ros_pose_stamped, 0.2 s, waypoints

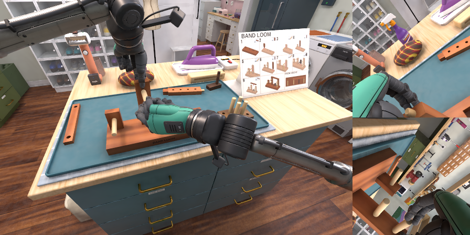R 480 22 175, 97 25 -6, -26 95 -17, 31, tips 15 24 124, 24 69 125, 6 70 125, -10 40 66, -21 39 59. L 571 69 199, 0 -1 -100, -98 -22 1, 13, tips 16 -30 124, 24 -58 125, 6 -58 126, -10 -43 56, -22 -42 51. Base. Head -4 33. Camera 144 -6 415, 76 -6 -65, -7 -100 1
right_pose: {position: {x: 0.4802, y: 0.0217, z: 0.1750}, orientation: {x: -0.153, y: 0.711, z: 0.029, w: 0.686}}
right_gripper: {position: 0.0307}
right_thumb: {thumb_x: 0.0151, thumb_y: 0.0241, thumb_z: 0.1242}
right_index: {index_x: 0.0236, index_y: 0.0693, index_z: 0.1251}
right_middle: {middle_x: 0.0059, middle_y: 0.0701, middle_z: 0.1249}
right_ring: {ring_x: -0.0102, ring_y: 0.0401, ring_z: 0.0660}
right_little: {little_x: -0.0212, little_y: 0.0394, little_z: 0.0594}
left_pose: {position: {x: 0.5712, y: 0.0688, z: 0.1993}, orientation: {x: 0.781, y: -0.625, z: 0.000, w: 0.004}}
left_gripper: {position: 0.0133}
left_thumb: {thumb_x: 0.0157, thumb_y: -0.0296, thumb_z: 0.1242}
left_index: {index_x: 0.0245, index_y: -0.0578, index_z: 0.1254}
left_middle: {middle_x: 0.0060, middle_y: -0.0578, middle_z: 0.1263}
left_ring: {ring_x: -0.0098, ring_y: -0.0430, ring_z: 0.0557}
left_little: {little_x: -0.0220, little_y: -0.0422, little_z: 0.0511}
base: {forward: 0.0000, left: 0.0000, turn_left: 0.000}
head: {pan: -0.067, tilt: 0.577}

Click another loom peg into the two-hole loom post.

right_pose: {position: {x: 0.4857, y: 0.0244, z: 0.1765}, orientation: {x: -0.153, y: 0.713, z: 0.029, w: 0.684}}
right_gripper: {position: 0.0309}
right_thumb: {thumb_x: 0.0152, thumb_y: 0.0242, thumb_z: 0.1242}
right_index: {index_x: 0.0236, index_y: 0.0695, index_z: 0.1252}
right_middle: {middle_x: 0.0059, middle_y: 0.0707, middle_z: 0.1249}
right_ring: {ring_x: -0.0103, ring_y: 0.0400, ring_z: 0.0659}
right_little: {little_x: -0.0213, little_y: 0.0395, little_z: 0.0588}
left_pose: {position: {x: 0.5684, y: 0.0679, z: 0.1979}, orientation: {x: 0.781, y: -0.625, z: -0.001, w: 0.004}}
left_gripper: {position: 0.0001}
left_thumb: {thumb_x: 0.0216, thumb_y: -0.0716, thumb_z: 0.1032}
left_index: {index_x: 0.0195, index_y: -0.0348, index_z: 0.1134}
left_middle: {middle_x: 0.0042, middle_y: -0.0346, middle_z: 0.1127}
left_ring: {ring_x: -0.0101, ring_y: -0.0426, ring_z: 0.0558}
left_little: {little_x: -0.0215, little_y: -0.0417, little_z: 0.0511}
base: {forward: 0.0002, left: 0.0001, turn_left: 0.000}
